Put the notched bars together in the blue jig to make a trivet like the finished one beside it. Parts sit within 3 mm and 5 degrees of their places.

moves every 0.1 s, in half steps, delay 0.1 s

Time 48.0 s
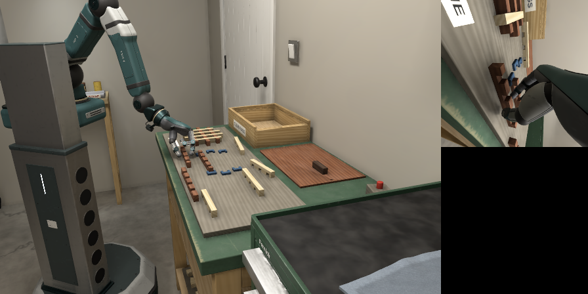C519 R462605542518575437597497524013t515527624i516567625m507544574e398480579

hold
Rt501505500i500496500
hold
Rt500504500i500495500
Rt500503500i500495500
Rt500503500i500495500
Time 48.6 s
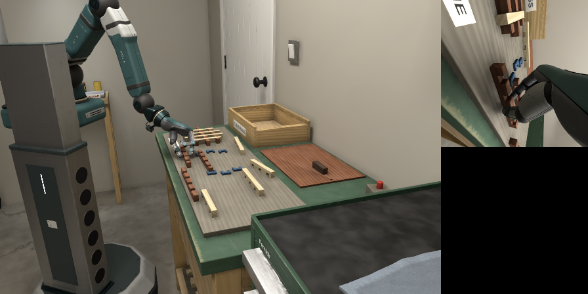C519 R462605542518575437597497524007t515531624i516563625m507544574e399481579

Rt500503500i501495500
Rt499500500i500499500
Rt500504499i501495498m500500499
Rt501508498i501492497m500500497
Rt501509497i501492497
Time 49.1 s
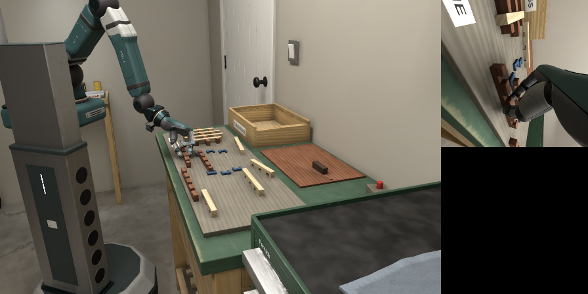C519 R462605542518575437597497524004t515533624i516559626m507544574e399481579

R500498500t501510497i501492497m500500497
R500484500m500500497
R504470500m500500497
R524460496m500500497
R550460490502498499500
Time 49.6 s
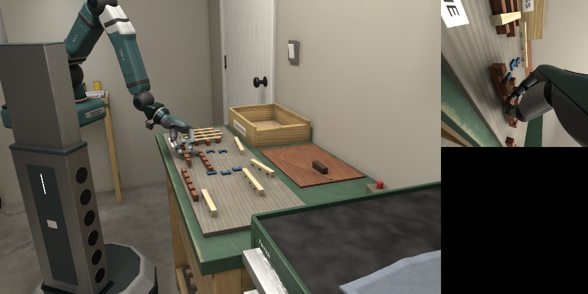C519 R463602542518575437597497524002t515534624i516558625m507544569e397478580

R574476485m500500497
R587490481502498499500
R594498481503498501500m500500497
R594500481503498501500
R586500484502498499500m500500497
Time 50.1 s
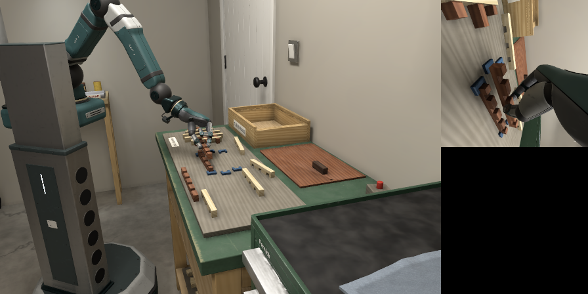C519 R482596538519577439597497526002t515534624i516558625m507544566e400481580

R577500488
R557500492
R535500496500498500500
R515498500
R504498500
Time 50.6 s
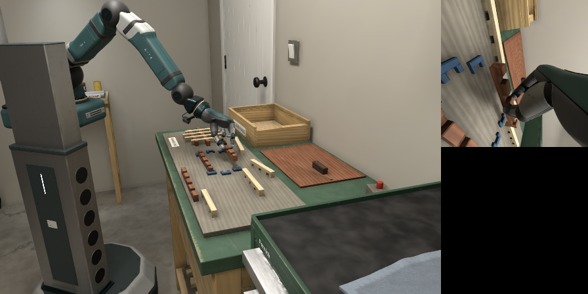C519 R500597534520578440596497527002t515534624i516558625m507544563e407489578

hold
hold
R497512503
R499522507501500502500
R500524504
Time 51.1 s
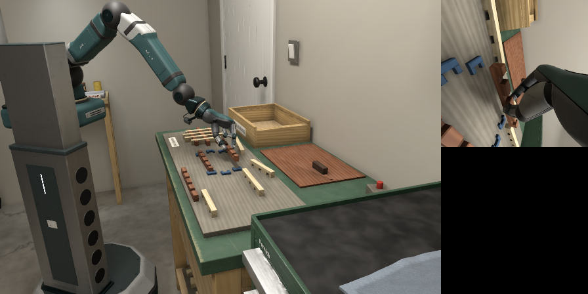C519 R500598535520578440596497527002t515534624i516558625m507544563e408490578

R501520502501500502500
R498518501
R500516500
R506510498
R507504495
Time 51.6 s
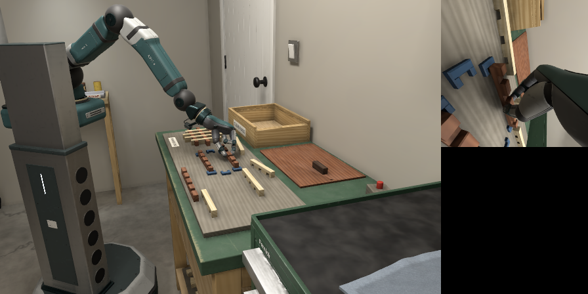C519 R500603535519578441596498528002t515534624i516558625m507544563e410493578

R498504494
R491504495
R497504499
R505506502
R503506503
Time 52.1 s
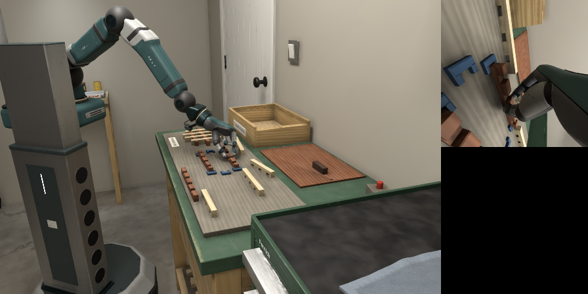C519 R500604534519578440596498527002t515534624i516559625m507544563e411494577

R499504503
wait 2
R498500501
hold
Rt501506498i501493498m500501500
Rt500502500i500498500m500501500
Rt500499500i500501500m500499500
Rt500497500i500503500m500499500
Rt500497500i500503500
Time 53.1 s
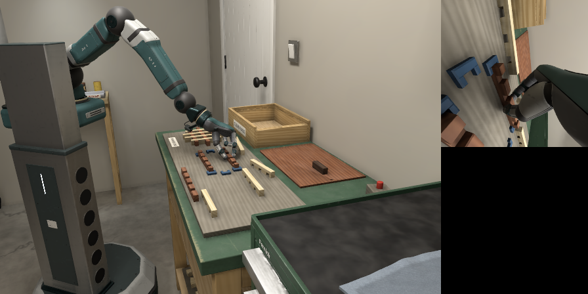C519 R500605534519578440596498527004t515533624i516560626m507545563e411495577

Ri500502500
Rt500498500i499502500m500500504
hold
R500498500i500502500m499500508
R500486500t500499500i500501500
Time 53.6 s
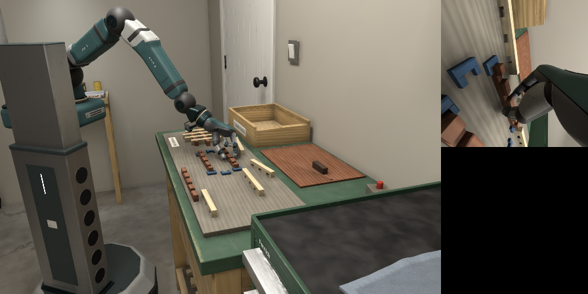C519 R500605534519578441596498527009t515530624i515564625m507544566e411495577

R497472503m500500503
R487462516500500496500m500500502
R477458533502500488500m500500502
R468474548501500482500m500500502
R463492552501500482500m500500502
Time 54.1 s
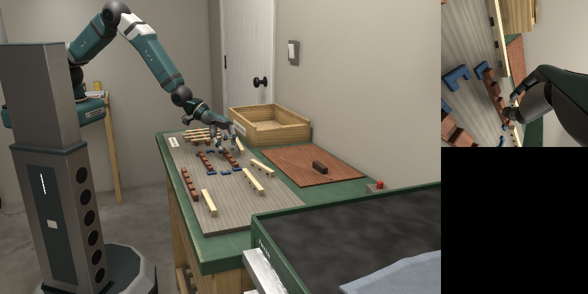C519 R498598538522578441596494527010t515529624i515565625m506543572e407488580

R471502540501498487500m500500502
R482502525
R492502512
R498500505500500500500
R500500500
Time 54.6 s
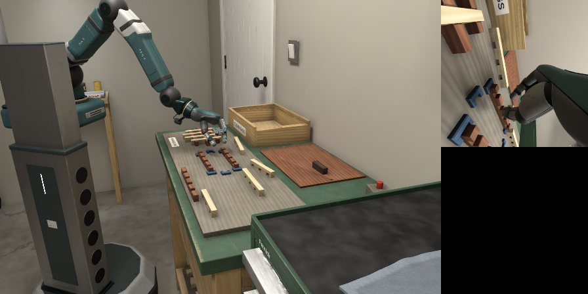C519 R492597547530575441595484528010t515529624i515565625m506543574e405485583

hold
hold
B493500500
B482500500
B469500500
B457500500
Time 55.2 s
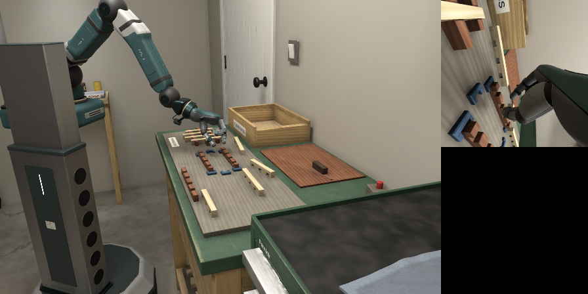C519 R491597545530575441595484528010t515529624i515565625m506543574e404485580

B448500500
B442500500
B438500500
B436500500
B438500500
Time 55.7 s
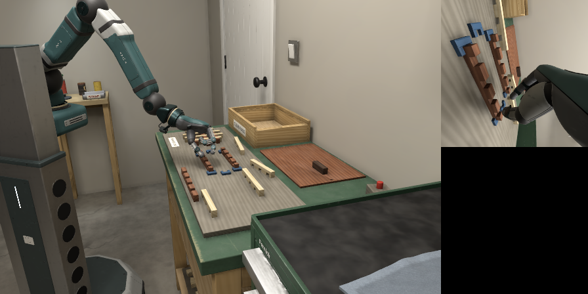C519 R481597518530575441595484528010t515529624i515565625m506543574e394485554

B443500500
B451500500
B461500500
B472500500
B485500500
